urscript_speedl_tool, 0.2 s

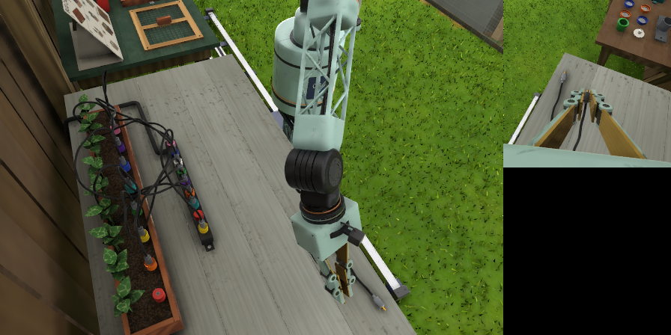R 208 842 300, 27 89 -36, -80 0 -60, 13. Camera 930, 0 79 62, 100 0 0

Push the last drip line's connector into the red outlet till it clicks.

speedl(in_tool([-0.123, 0.040, -0.098, 0.02, -0.80, -0.15]), a=5)
rq_move(255)
